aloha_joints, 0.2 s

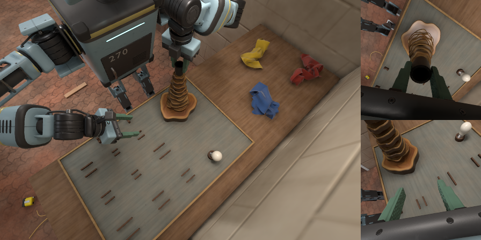R joints 127 70 -106 122 -60 49 -34, 423 -194 204, 17 69 -71, 97 -25 0, 62. L joints 117 18 -65 101 -74 116 -164, 391 59 318, 0 0 -100, 95 30 0, 35. Torso joints 475. Base. Camera 706 -228 794, -29 29 -91, 64 76 4
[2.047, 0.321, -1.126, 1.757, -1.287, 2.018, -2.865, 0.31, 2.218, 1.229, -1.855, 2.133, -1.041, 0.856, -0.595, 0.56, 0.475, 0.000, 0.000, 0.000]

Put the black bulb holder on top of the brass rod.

[2.090, 0.340, -1.182, 1.761, -1.258, 1.970, -2.651, 0.45, 2.221, 1.229, -1.854, 2.134, -1.041, 0.857, -0.593, 0.56, 0.475, 0.000, 0.000, 0.000]
